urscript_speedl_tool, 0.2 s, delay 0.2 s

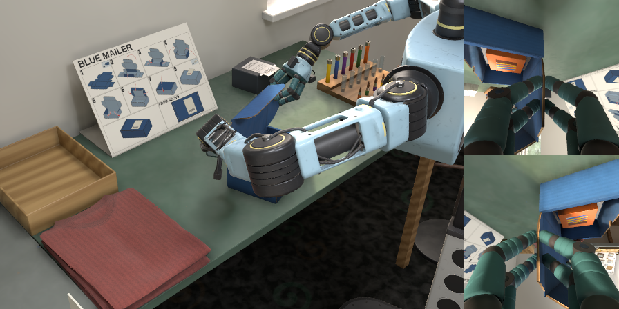R 137 852 1488, -57 69 -45, 63 2 -77, 0, tips 19 -10 129, 19 3 129, -19 6 130, -19 -7 131. L -12 852 1226, 10 69 72, -99 -1 15, 0, tips 18 9 130, 19 -5 130, -19 -8 131, -19 5 130. Base. Camera 1807, 0 58 82, 100 0 0

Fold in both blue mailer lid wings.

speedl(in_tool([0.006, 0.046, 0.002, 0.54, -0.07, 0.43]), a=5) # right
rq_move(255) # right
set_thumb([0.000, 0.000, 0.000]) # right
set_index([0.000, 0.000, 0.000]) # right
set_middle([0.000, 0.000, 0.000]) # right
set_ring([0.000, 0.000, 0.000]) # right
speedl(in_tool([0.002, -0.048, 0.006, -0.56, -0.05, -0.44]), a=5) # left
rq_move(255) # left
set_thumb([0.000, 0.000, 0.000]) # left
set_index([0.000, 0.000, 0.000]) # left
set_middle([0.000, 0.000, 0.000]) # left
set_ring([0.000, 0.000, 0.000]) # left
set_base([0.000, 0.000, 0.00])
